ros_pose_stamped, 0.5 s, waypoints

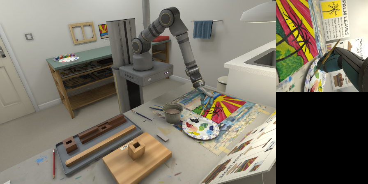R 511 53 61, 12 -45 -88, 96 27 -1, 0, tips 13 35 105, 17 45 105, 3 46 106. Base. Camera 895 -626 551, -74 50 -45, 59 80 -10
pose: {position: {x: 0.5107, y: 0.0534, z: 0.0608}, orientation: {x: 0.587, y: 0.772, z: -0.149, w: 0.191}}
gripper: {position: 0.0000}
thumb: {thumb_x: 0.0133, thumb_y: 0.0350, thumb_z: 0.1047}
index: {index_x: 0.0172, index_y: 0.0445, index_z: 0.1046}
middle: {middle_x: 0.0033, middle_y: 0.0461, middle_z: 0.1058}
base: {forward: 0.0000, left: 0.0000, turn_left: 0.000}

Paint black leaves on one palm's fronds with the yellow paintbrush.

pose: {position: {x: 0.5106, y: 0.0540, z: 0.0584}, orientation: {x: 0.587, y: 0.773, z: -0.149, w: 0.191}}
thumb: {thumb_x: 0.0118, thumb_y: 0.0404, thumb_z: 0.1028}
index: {index_x: 0.0170, index_y: 0.0422, index_z: 0.1038}
middle: {middle_x: 0.0040, middle_y: 0.0415, middle_z: 0.1032}
base: {forward: 0.0001, left: -0.0002, turn_left: -0.001}
